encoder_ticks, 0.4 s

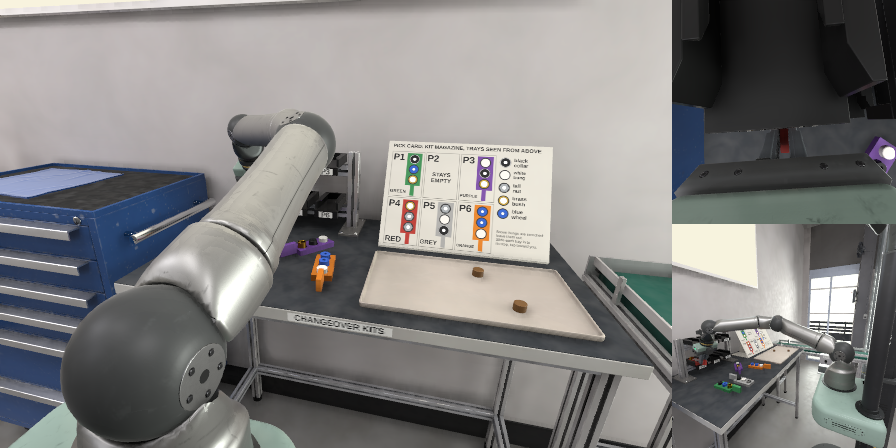R joints 8 69 72 61 -82 69 -127, 759 234 99, 42 0 -91, 0 -100 0, 11. Torso joints 483. Base. Camera -149 -199 385, 91 22 -35, 24 -97 1
2138,2829,2867,2740,1112,2839,599,11,483,0,0,2048

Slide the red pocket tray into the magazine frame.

2138,2829,2867,2737,1112,2839,597,33,483,0,0,2048
